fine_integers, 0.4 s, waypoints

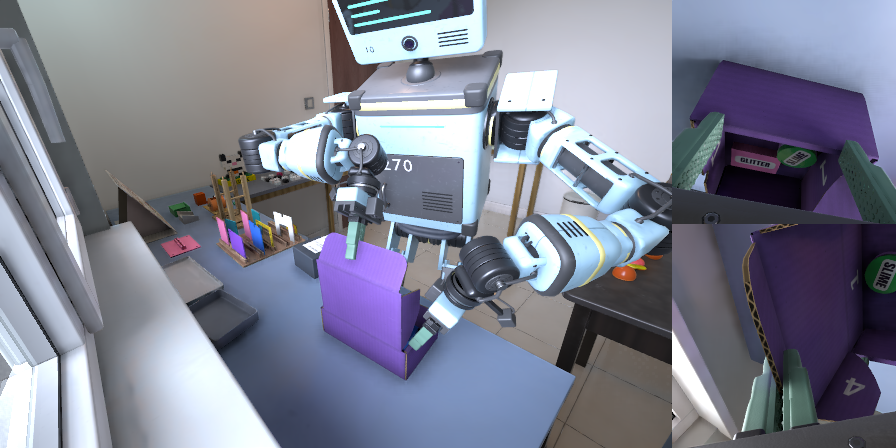R 488 10 245, 59 11 -80, -81 13 -58, 2. L 450 155 86, -7 -44 -89, 99 -15 0, 90. Base. Camera 944 280 552, -76 -51 -41, -53 85 -7
48786,980,24484,-17202,18933,-4493,220,44964,15507,8553,21203,18228,-5069,9022,0,0,0

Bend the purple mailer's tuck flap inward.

48914,967,23528,-16490,17851,-5870,48,44843,15639,7032,21317,18344,-4942,9023,3,7,2
